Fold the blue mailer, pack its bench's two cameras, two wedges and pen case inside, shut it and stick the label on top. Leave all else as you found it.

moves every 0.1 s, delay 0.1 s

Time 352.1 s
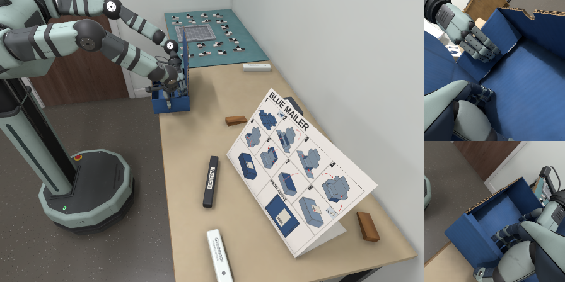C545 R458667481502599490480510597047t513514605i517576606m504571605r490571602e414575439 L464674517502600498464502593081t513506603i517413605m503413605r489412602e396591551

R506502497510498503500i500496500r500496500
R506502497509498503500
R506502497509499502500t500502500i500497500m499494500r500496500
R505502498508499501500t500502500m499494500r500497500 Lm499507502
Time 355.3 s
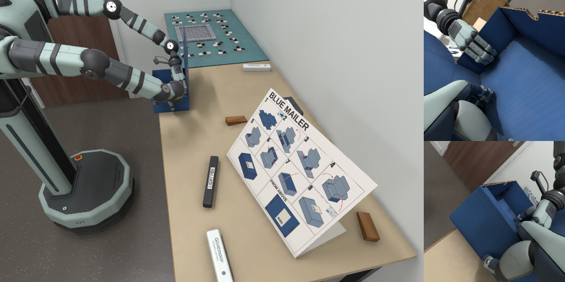C545 R462672479497599512478488597005t513535601i518551603m504553602r490552601e415594430 L464674516503600498464503593078t513506603i517413605m503417605r489413602e396591551

R499495501515499503500i499483494m500495499r500498500 Lt501497501m500501502
R499494499510500501500t504527485i499485494r500497499 Lm500500502r500501500
R499493498507500501500t503529484i500487495m500499500 Lm500500501r500501500
R499492498507500501500i499488495 Lm500499501
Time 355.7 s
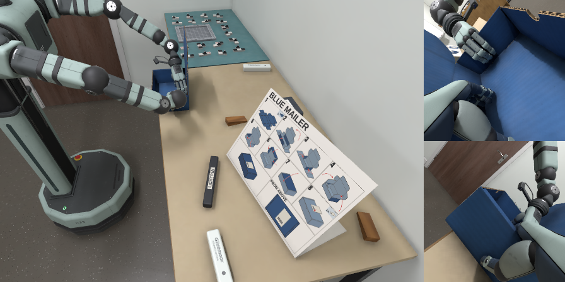C545 R462671479493596528479471593005t514531603i518549603m504549602r490550601e413605426 L464674517503600498464503593077t513505604i517413605m503417606r490413602e396591551

R499491498508499501500t503531483r500499500
R498489498508499501500 Lm500499501
R497491499504499501500 Lm500499501
R497493501498499499500 Lt499500499
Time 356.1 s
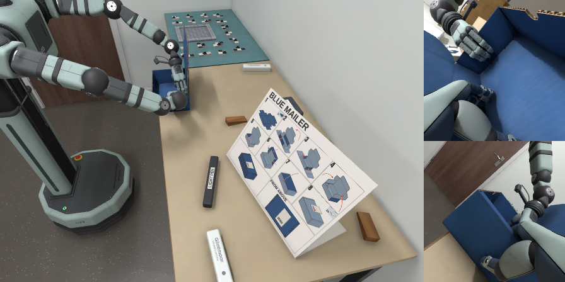C545 R463669478492594532479467592006t513531603i517549603m503549603r490549601e413605425 L464674516502600499464502593077t514503604i517413605m503414605r490413602e396590551

R497495503494500498500 Lm500500501r500499500
R498495504492500497500t504532482i499485494m500494498r500497499
R498495504491500497500 Lt498499501
R499496504490500497500i500483493 Lr499500500
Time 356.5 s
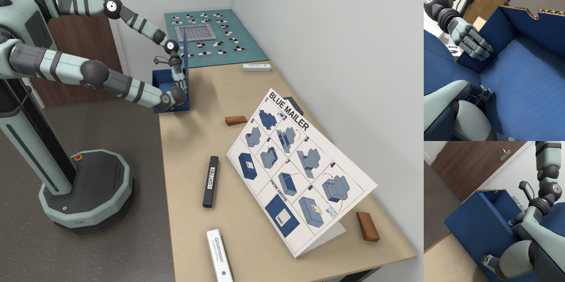C545 R462669478495597522478478595004t513533603i517550604m503550603r490549601e414598426 L464674516502600499464502593078t514504603i517413605m504413605r490413602e396590551

R500496504491500497500t504531482m501493497
Lm499500501
Rr500497499 Lt498500499r499500501
hold
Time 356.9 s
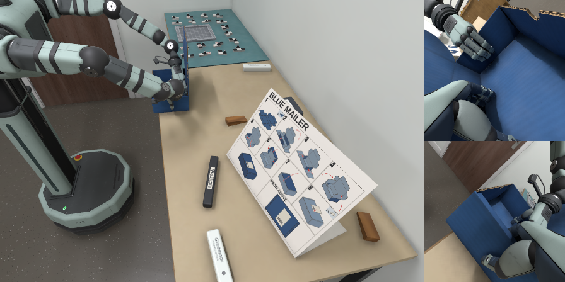C545 R462669479498599510478490597004t513533603i518549604m504549603r490548601e415590430 L464674516502600499464502593077t514503605i517413605m504414605r490413602e396590551

hold
R500498501 L494502503
R500499501 L493490503501500502500t498497501i500502500m499502502r499502500
L494472501t500503501i500499500m501500502r500499499
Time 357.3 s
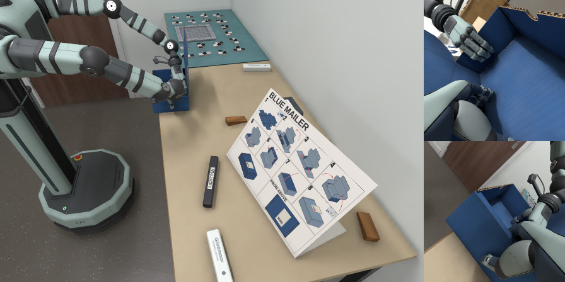C545 R462669479498599511477489597004t514533603i518549604m504549603r490548601e415590430 L464674517501600499464501593078t512504604i517413605m502412605r489413603e396589551

R497499500 L493456500501499500500t501507500i500497499m501497500r501497499e496460510
Rt502531482i499484494r501496499 L490454499500497500500m501496499
L489460498500494500500
L488473496500489501500m500499499r500499500
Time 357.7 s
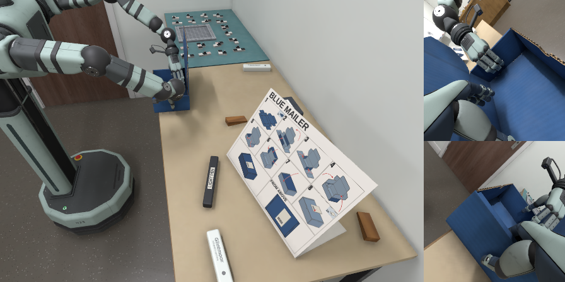C545 R463669479498599511477489597004t514533603i518550604m504549603r490548601e415590430 L461658517501600500462501592081t512509604i517411604m503411606r490411602e394573556

L486483495500485501500
L484489493500483500500t500501500
Ri499484493m500493496r500495498 L482490492500483500500
L481492491500483500500
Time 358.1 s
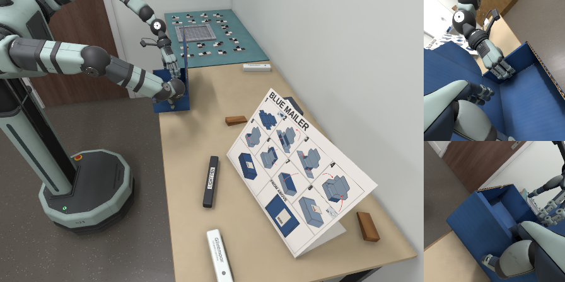C545 R463669479498599511477489597004t513533603i518550605m504549603r490548601e415590430 L454649514500600500441500580081t513510603i517411604m503410605r490410602e388557559

L480493490500483500500
L478495487500483500500
L477497484500483500500
L475499481500483500500e499491490
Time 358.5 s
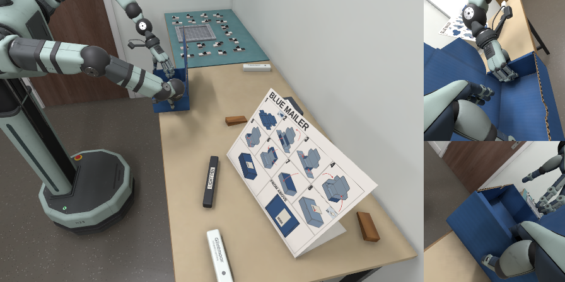C545 R462669479498599510477489597004t513533603i517549605m504549603r490548601e415590430 L447647510500600500424500565081t513511603i517411604m503410605r490410602e386550558

L474500479500483500500
L476501479500484500500
L481502477499488500500
L493503472496499502500
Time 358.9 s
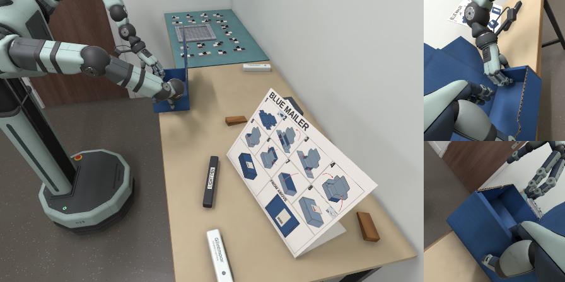C545 R462669479498599511477489597004t513533603i517549605m504549603r490548601e415590430 L436647502500600500410500543081t513511603i517411604m503410605r490410602e385546551

Rt502530483m500492496r500495497 L504506469494510504500
L510508468493514504500
L512507470492514504500
L507503482495509502500
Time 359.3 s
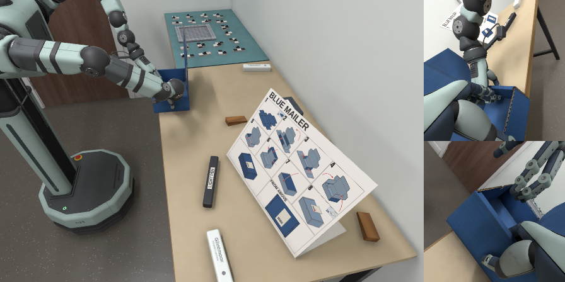C545 R463669479498599510478489597004t513533604i517549605m503549602r489547600e415590430 L437649488495600492414500550081t513511603i517411604m503410605r490410602e389551546

L501500494
hold
hold
hold
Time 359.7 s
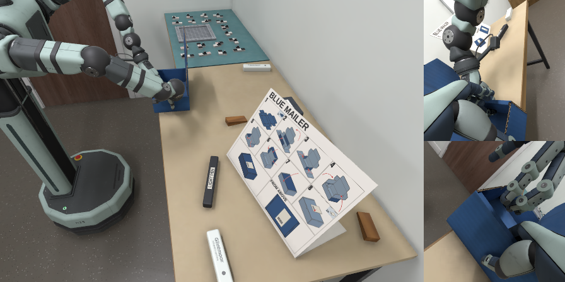C545 R462669479498599511477489597004t513533604i517549605m503549602r489547600e415590430 L438650483492599489418500557081t513511603i517411604m503410605r490410602e391554545

hold
R498498500
R496497500 L498499502
Rt501530483i499485494
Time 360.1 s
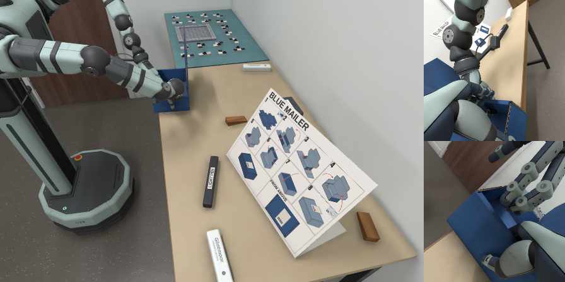C545 R462669479498599511478489597004t513533604i517549605m503549602r489547600e415589430 L438650483492599489418500557081t513511603i517411604m503410605r490410602e391554545

hold
hold
R499500500 L499506501
L499512501
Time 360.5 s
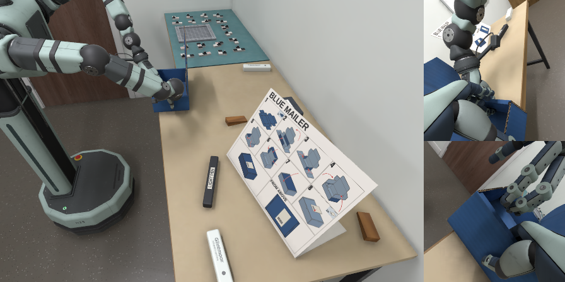C545 R462669479498599511477489597004t512533603i515549605m503549602r489547600e415589430 L438651483493599489418500557081t513511603i517411604m503410605r490410602e391554545

R498500501 L499515502
R498500501 L499513502
L498510502
hold
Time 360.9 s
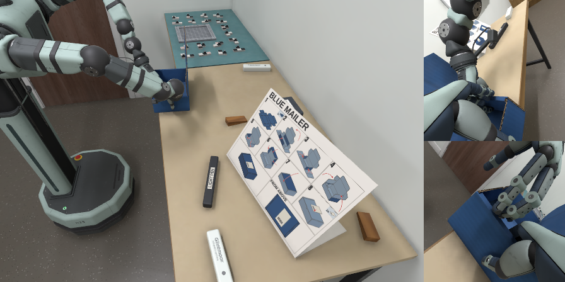C545 R462669479498599510478489597004t512533603i515549605m503549602r489547600e415590430 L439655484494599488418502557081t513511603i517411604m504410604r490410602e392557545

hold
hold
R498499501t500523490i502488496m501494497r501496498 L497509502m499500502
Rt498517493i502492497m501495497r501497499 L497510502
Rt498514495i502494498m500496498 L497511502m498500502
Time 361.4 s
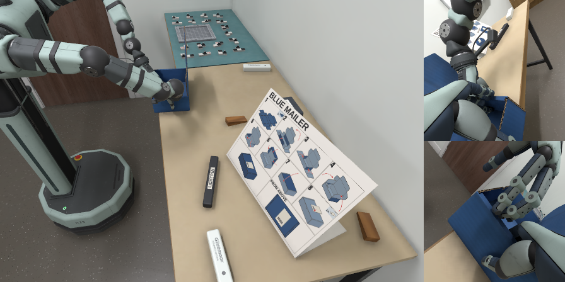C545 R462669479498599510478489597004t512533604i516549605m503549602r489547600e415590430 L439655484496599487418504557081t513511603i517411604m504410604r490410602e392558546

Rt499512495i501497499m500498499r501498499 L497511503
R498500501t500511496i500498499m500499500r500499499 L497512503
Rt500510496m500500501 L498513503m497501503
Rt500509497i500498499r500501500
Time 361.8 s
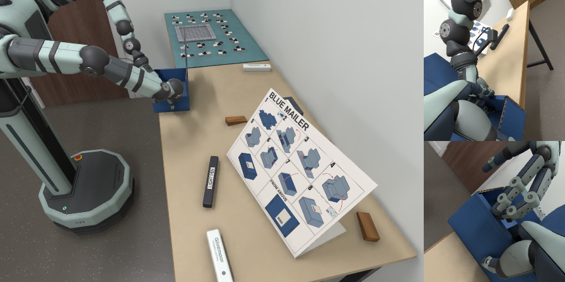C545 R462670479498599510478490597006t511531604i518550605m503549603r490547600e415590430 L439655484496599486418505557081t513511603i517411604m505410604r490410602e392559546

Rt501508497m500501500 Lm496501503
Rt501507498
Ri500498500 Lm496500502
Rt501506498
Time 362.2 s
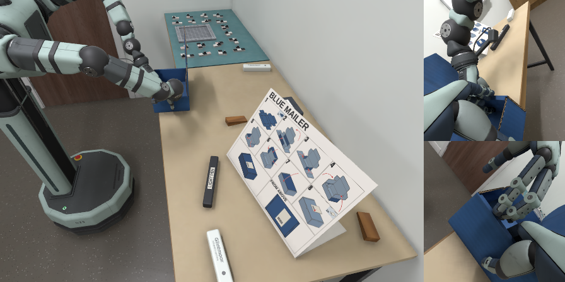C545 R462669479498599510478490597007t511531604i518551605m503550603r490549600e415590430 L439655484497599486418506557081t513511603i517411604m504411605r490410602e393559546

Rt500502499i500499500 Lm496500502
Rt500499500i500500499
Ri500501499m500501500r500501500
Ri500502500r500502500 Lm495500502
Rt500500499m500502500
Rt501498499i500504500m500504500r500504500 Lm495500501
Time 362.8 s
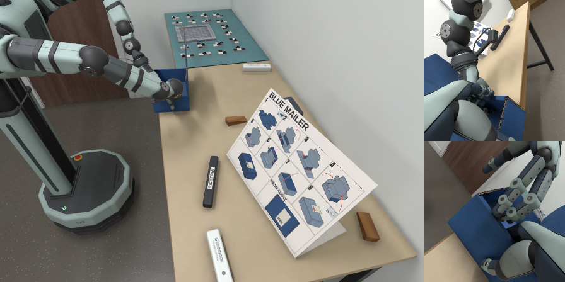C545 R461669479498599510478489597011t510529604i518552605m503551603r490550600e415590430 L439655484497599486418506557081t513511603i517411604m504411606r490410602e393559546

Rt501491500i500507500m500508501r500508501
Rt502486500i500510501m500511502r500511501 L498513503
Rt501486501i500512501m500513502r500512501
Rt501491500i500508500m500509501r500509501
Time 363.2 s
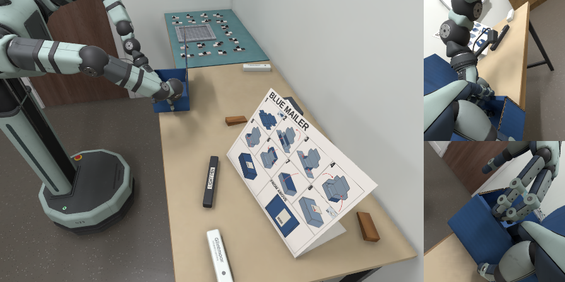C545 R461669479498599510478489597029t512519604i518561605m503561605r490559601e415590430 L439655484497599486418506557081t513511603i517411604m503410605r490410602e393559546

Ri500503499m500504500 Lm496500502
Rm500499500
Ri499500500m500499500
R501499499 L498511503
R501494499 L498503503
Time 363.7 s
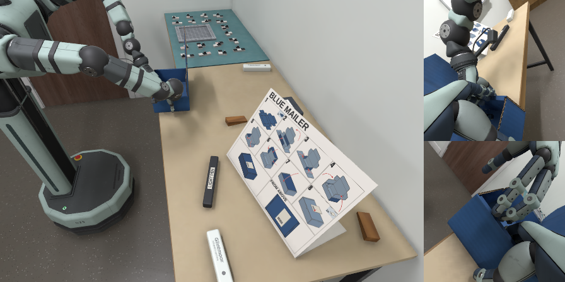C545 R461669479498599510478489597040t512513604i518566605m503566605r490566602e415590430 L439655484497599486418506557081t513511603i517411604m503410605r490410602e393559546

R500488500 L498494503
R499484500 L499485502
R498483500 L498479500m500501500
R496488500 L497485501m502501499
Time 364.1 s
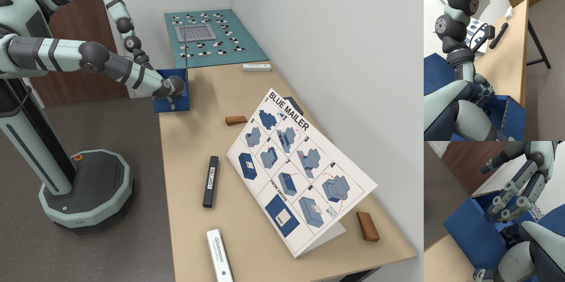C545 R463665479498599511478489597041t512513604i517566605m503566605r490566602e416585430 L439653484493599488418501557081t513511603i517411604m500410607r489410602e391556546

L497494501
Lm502500499
Lm502500499
R499500500
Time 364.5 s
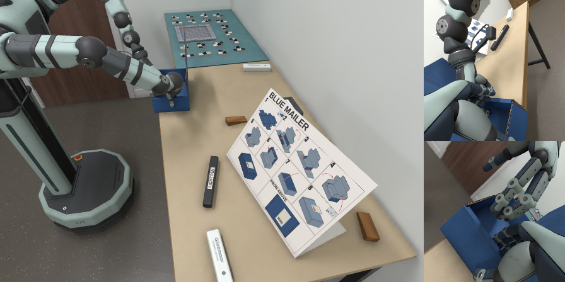C545 R462662479498599511477489597041t512513604i517566605m503566605r490566602e416583430 L438649485493599489418500557081t513511603i517411604m502411606r489410602e390553546

hold
hold
L498499500
hold
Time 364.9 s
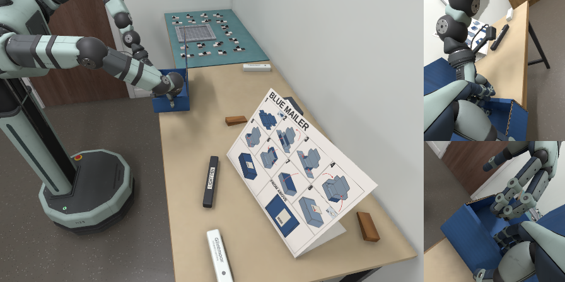C545 R462663479498599511477489597041t512513604i517566605m503566605r490566602e416583430 L438649485492599489418500557081t513511603i517411604m504411605r489410602e390553546

hold
R499480501497501499500t500498500i500502500m500502500r500502500 L487502513499503495500
R499463501494502499500t500495500i500505500m500505500r500506500 L474504526499505490500e492500532
R497463497495506499500t500491500i500508500m500509500r500509500 L468503532499505489500
